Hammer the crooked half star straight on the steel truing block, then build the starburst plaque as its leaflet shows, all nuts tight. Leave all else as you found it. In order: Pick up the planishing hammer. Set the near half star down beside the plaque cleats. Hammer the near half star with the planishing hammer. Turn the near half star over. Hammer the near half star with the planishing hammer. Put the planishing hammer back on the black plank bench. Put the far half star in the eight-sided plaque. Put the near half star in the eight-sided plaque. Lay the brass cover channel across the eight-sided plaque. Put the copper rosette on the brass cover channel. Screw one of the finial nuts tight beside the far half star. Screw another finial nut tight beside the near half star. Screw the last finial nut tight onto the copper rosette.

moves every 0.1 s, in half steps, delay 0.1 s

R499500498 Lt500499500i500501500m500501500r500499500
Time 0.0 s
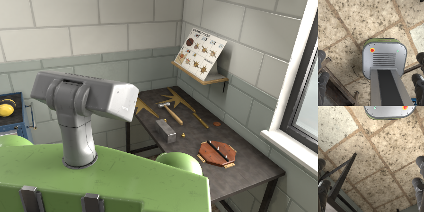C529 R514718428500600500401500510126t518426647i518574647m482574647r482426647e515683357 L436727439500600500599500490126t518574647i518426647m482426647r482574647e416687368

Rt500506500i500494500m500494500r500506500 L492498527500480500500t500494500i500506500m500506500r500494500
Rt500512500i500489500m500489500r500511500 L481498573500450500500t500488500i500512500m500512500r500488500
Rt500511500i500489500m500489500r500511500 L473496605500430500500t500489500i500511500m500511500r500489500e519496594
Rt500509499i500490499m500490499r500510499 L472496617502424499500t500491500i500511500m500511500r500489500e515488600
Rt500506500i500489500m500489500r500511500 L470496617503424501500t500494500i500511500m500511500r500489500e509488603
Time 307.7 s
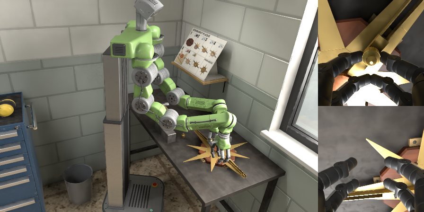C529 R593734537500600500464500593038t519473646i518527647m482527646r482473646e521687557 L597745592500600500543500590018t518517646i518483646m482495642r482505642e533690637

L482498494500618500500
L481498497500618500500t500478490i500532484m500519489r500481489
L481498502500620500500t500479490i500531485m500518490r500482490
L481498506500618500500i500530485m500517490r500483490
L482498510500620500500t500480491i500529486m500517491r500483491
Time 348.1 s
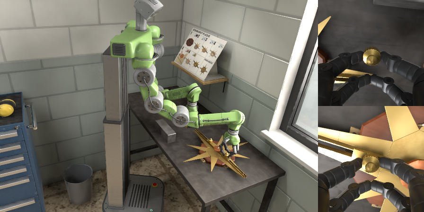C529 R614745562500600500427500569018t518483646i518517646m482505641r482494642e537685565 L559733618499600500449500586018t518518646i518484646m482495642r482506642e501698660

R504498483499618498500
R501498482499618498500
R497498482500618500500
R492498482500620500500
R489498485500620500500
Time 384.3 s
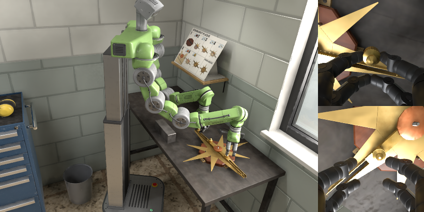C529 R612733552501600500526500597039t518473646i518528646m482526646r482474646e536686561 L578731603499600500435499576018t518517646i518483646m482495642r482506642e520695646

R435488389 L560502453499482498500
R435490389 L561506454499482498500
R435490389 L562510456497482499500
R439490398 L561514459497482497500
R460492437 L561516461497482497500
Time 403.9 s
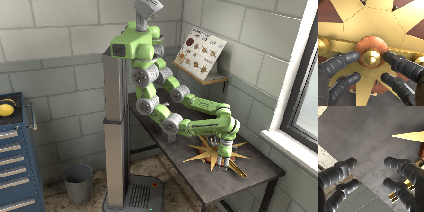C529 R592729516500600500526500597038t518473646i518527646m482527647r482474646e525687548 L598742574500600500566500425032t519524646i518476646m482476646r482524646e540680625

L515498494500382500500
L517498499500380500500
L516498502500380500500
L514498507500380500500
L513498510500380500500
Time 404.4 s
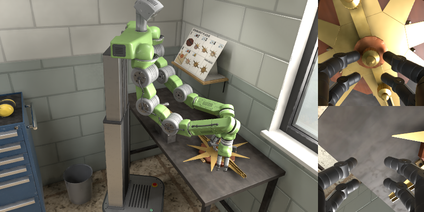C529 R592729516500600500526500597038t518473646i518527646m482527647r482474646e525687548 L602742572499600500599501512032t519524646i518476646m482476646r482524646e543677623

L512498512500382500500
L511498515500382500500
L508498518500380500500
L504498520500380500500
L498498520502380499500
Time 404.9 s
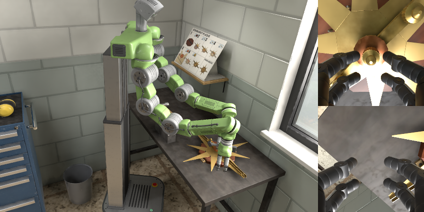C529 R592729516500600500526500597038t518473646i518527646m482527647r482474646e525687548 L606742576499600500526501597032t519524646i518476646m482476646r482524646e546676624

L493498520502380499500
L491498519500380500500
L488498518500380500500
L487498514500380500500
L484500513500382500500
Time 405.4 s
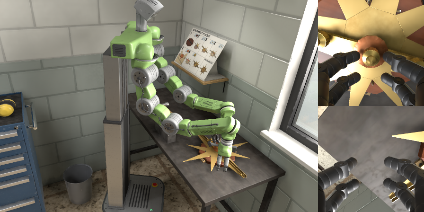C529 R592729516500600500526500597038t518473646i518527646m482527647r482474646e525687548 L605742580500600500434500575032t519524646i518476646m482476646r482524646e543681627

L487498510500414500500
L492498506500462500500
hold
L498498501500500500500
hold
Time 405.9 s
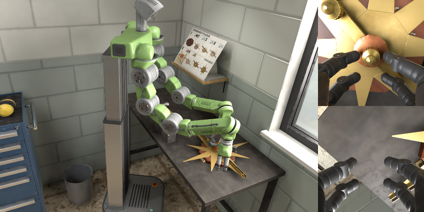C529 R592729516500600500526500597038t518473646i518527646m482527647r482474646e525687548 L603742581500600500403500525032t519524646i518476646m482476646r482524646e541684628

Li500501500r500499500
Lt500494500i500506500m500506500r500494500
Lt500492500i500507500m500507500r500493500
Lt500495499i500509498m500509498r500491498
Lt500488495i500519493m500518493r500482493
Lt500481491i500528486m500525487r500475487
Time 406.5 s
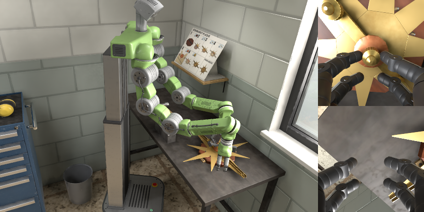C529 R592729516500600500526500597038t518473646i518527646m482527647r482474646e525687548 L603742581500600500403500525023t519519647i518481647m482483646r482517646e541683628

Lt500482492i500527487m500519490r500481490
Lt500486495i500521492m500507498r500493498
Lm500507498r500493498
L503498501500534500500t500485495
L510498498500582500500i500522491m500509496r500491496
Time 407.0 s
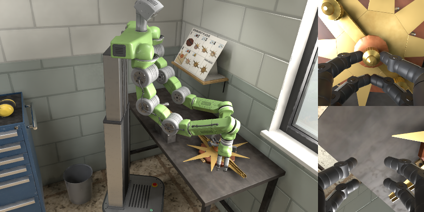C529 R592729516500600500526500597038t518473646i518527646m482527647r482474646e525687548 L603742581500600500403500525020t519518646i518482646m482494642r482506642e541684628

L512498493500610500500t499484494i500523490m500510495r500490495
L511498489498618501500t499483493i500526488m500513494r500487494
L507498486498620501500t499481491i500529486m500515492r500485492
L504498485497622499500t500480491
L500498485499620498500
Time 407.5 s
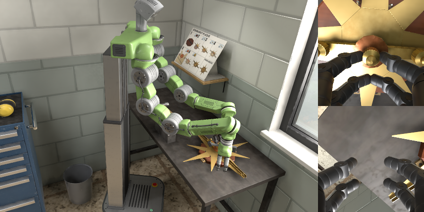C529 R592729516500600500526500597038t518473646i518527646m482527647r482474646e525687548 L606742578499600500461500592019t518517646i518483646m482495642r482505642e545679626

L496498485499620498500
L492498486500618500500
L488498488500620500500
L485498489498620501500
L482498493497620499500
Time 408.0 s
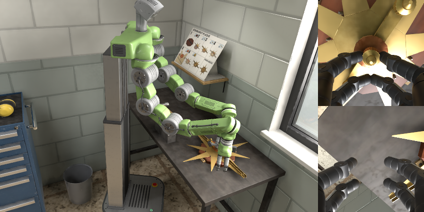C529 R592729516500600500526500597038t518473646i518527646m482527647r482474646e525687548 L605742574499600500563500578019t519517646i518483646m482495642r482505642e545675623

L481498497497618499500
L478498501500620500500
L480498504500620500500
L479498507500620500500
L481498512500618500500
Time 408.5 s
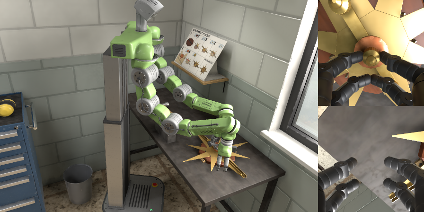C529 R592729516500600500526500597038t518473646i518527646m482527647r482474646e525687548 L601742572500600500598500480019t519517646i518483646m482495642r482505642e542677623

L484498513500620500500
L487498516500620500500
L489498520500620500500
L494498522498620501500
L498498520500618500500
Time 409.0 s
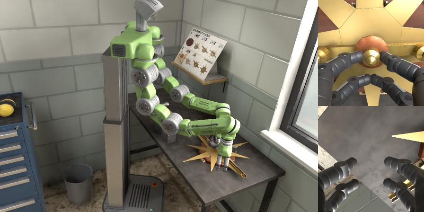C529 R592729516500600500526500597038t518473646i518527646m482527647r482474646e525687548 L597742575500600500529500404019t519517646i518483646m482495642r482505642e539679626

L502498521500620500500
L504498520500620500500
L510498518500620500500
L511498515500618500500
L509498511500586500500
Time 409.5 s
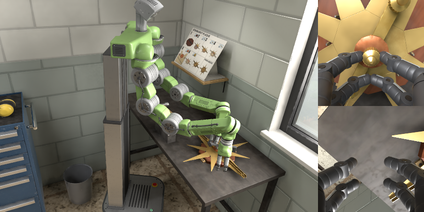C529 R592729516500600500526500597038t518473646i518527646m482527647r482474646e525687548 L598742580499600500429500430019t519517646i518483646m482495642r482505642e539678629

L502498506500540500500
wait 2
Lt500482492i500526488m500513493r500486493
Lt500492497i500512496m500506497r500494497
Lt500501500i500500501m500500501r500501500
Li500499500m500499500
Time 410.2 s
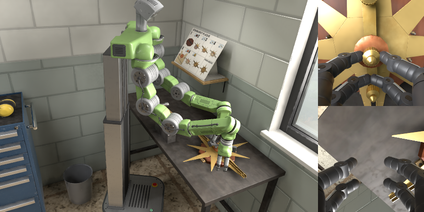C529 R592729516500600500526500597038t518473646i518527646m482527647r482474646e525687548 L600742581499600500408500462021t519518646i518482647m482494642r482506642e539677629

Lt500501500i500499500m500499500r500501500
Lt500502500i500499500m500498500r500501500
Lt500504500i500497499m500497500r500503500
Lt500505500i500495499m500489502r500511502
L499498503t500502500i500496500m500487503r500513503
Lm500489503r500511503
Lm500493502r500507502
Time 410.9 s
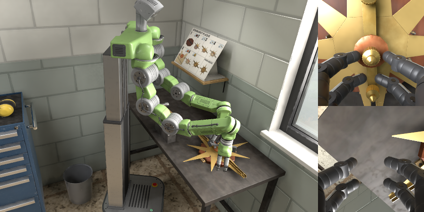C529 R592729516500600500526500597038t518473646i518527646m482527647r482474646e525687548 L600742581499600500408500462031t519524646i518477646m482486644r482514644e539677629

Lt499500500
L496498502497498499500m500498501r500502501
L493498499499466498500
L488498497500420500500m500499500
L485498491500390500500
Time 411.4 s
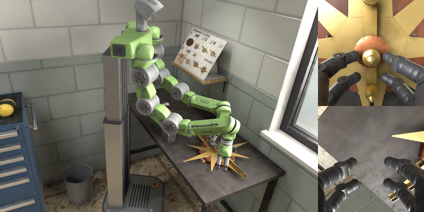C529 R592729516500600500526500597038t518473646i518527646m482527647r482474646e525687548 L599742581500600500411500454032t518524646i518476647m482477647r482523647e539677629

L488498488500380500500
L491498484500380500500
L494498485500380500500
L498498486500380500500
L502498484500380500500
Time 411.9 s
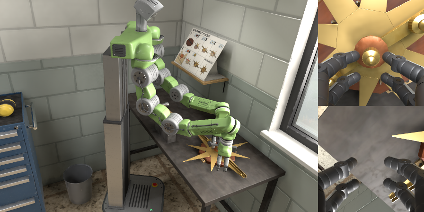C529 R592729516500600500526500597038t518473646i518527646m482527647r482474646e525687548 L597742577500600500495500400032t518524646i518476647m482476646r482524647e538679627

L506498484500382500500
L508498488500380500500
L512498493500380500500
L513498494500380500500
L516498497500382500500
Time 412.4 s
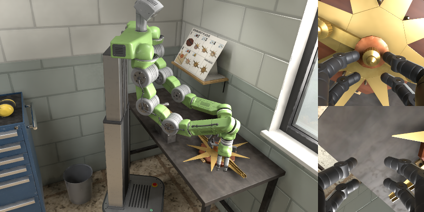C529 R592729516500600500526500597038t518473646i518527646m482527647r482474646e525687548 L599743573499600500586501449032t518524646i518476647m482476646r482524647e541678624

L516498502500380500500
L516498506500382500500
L515496509500382500500
L512496512500380500500
L509498516502380499500
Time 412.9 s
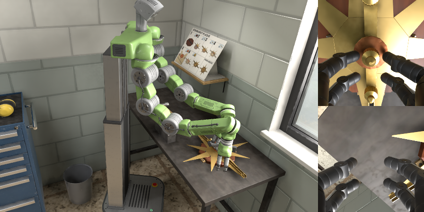C529 R592729516500600500526500597038t518473646i518527646m482527647r482474646e525687548 L604743573499600500586501551032t518524646i518476647m482476646r482524647e545675623

L506500519502380499500
L504496520500380500500
L500498520500382500500
L495498519500382500500
L491500519500382500500
